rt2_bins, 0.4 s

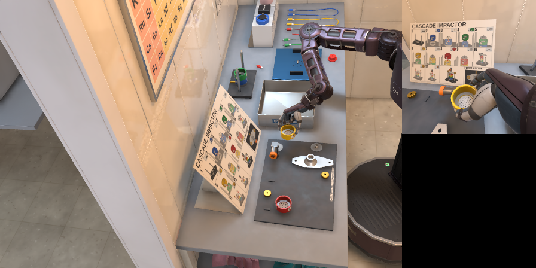R 511 -122 863, 45 49 -74, 73 -68 0, 35, tips 13 7 105, 13 71 105, 5 37 53, -8 35 47, -18 34 43. Base. Camera 1004 934 2142, -10 -68 -73, -94 30 -15

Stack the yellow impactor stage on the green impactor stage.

0 126 52 140 129 128 90 194 128 128 128 128 128 128 128 128 128 128 128 128 128 128 128 128 128 128
